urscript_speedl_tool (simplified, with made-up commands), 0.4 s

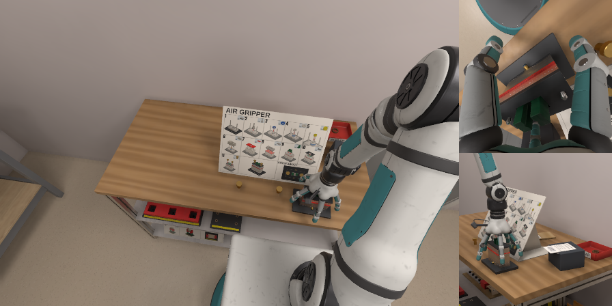R 336 811 349, 1 100 -2, 21 1 98, 158, tips 0 -90 147, 86 -28 146, 52 71 147, -52 71 147, -83 -27 148. Base. Camera 867, 0 82 57, 100 0 0

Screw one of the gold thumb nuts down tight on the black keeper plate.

speedl(in_tool([0.001, 0.000, -0.010, 0.00, 0.00, 0.00]), a=5)
rq_move(9)
set_thumb([0.000, 0.017, 0.000])
set_index([-0.016, 0.003, 0.001])
set_middle([-0.011, -0.015, 0.001])
set_ring([0.011, -0.012, 0.001])
set_little([0.014, 0.004, 0.000])
set_base([0.000, 0.000, 0.000])
